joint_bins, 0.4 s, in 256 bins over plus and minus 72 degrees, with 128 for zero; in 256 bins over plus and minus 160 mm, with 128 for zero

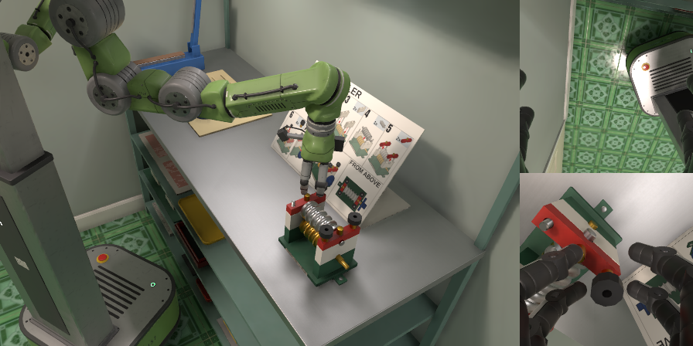R joints 77 11 70 29 125 141 31, 193 -689 160, 1 0 -100, 96 28 1, 37, tips 19 -26 146, 18 26 147, -18 26 146, -18 -26 147. L joints 10 -38 93 62 75 -165 133, 418 256 161, 0 0 -100, -38 -92 0, 126, tips 18 74 147, 18 -74 147, -18 -74 147, -18 74 147. Torso joints 711. Base. Camera -535 -936 809, 68 36 -63, 48 -88 2

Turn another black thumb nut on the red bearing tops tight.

130 132 135 110 137 115 43 74 128 128 128 128 128 128 128 128 128 128 128 128 128 128 128 128 128 128 128 255 128 128 128 128 128 128 128 128 128 128 128 128 128 128 128 128
